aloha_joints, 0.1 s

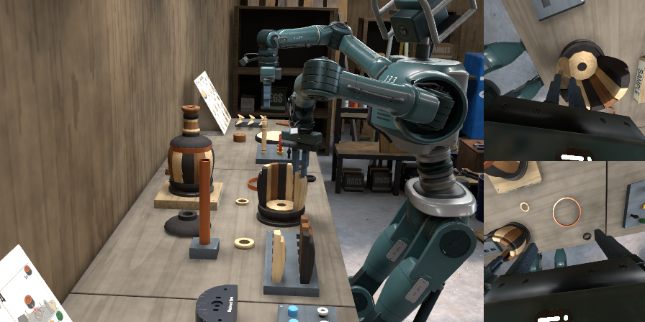R joints 130 47 -122 95 -64 88 -140, 467 -268 309, -1 0 -100, 0 -100 0, 110. L joints 107 24 -112 117 98 -70 -31, 357 55 160, 0 0 -100, 87 -49 0, 16. Torso joints 414. Base. Camera 416 1632 634, 7 -96 -27, -100 -8 2
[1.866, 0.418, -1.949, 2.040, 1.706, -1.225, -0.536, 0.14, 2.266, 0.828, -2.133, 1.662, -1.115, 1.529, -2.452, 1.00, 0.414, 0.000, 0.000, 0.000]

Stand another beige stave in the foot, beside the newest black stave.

[1.866, 0.420, -1.951, 2.044, 1.703, -1.223, -0.533, 0.31, 2.266, 0.828, -2.133, 1.661, -1.115, 1.529, -2.452, 1.00, 0.414, 0.000, 0.000, 0.000]
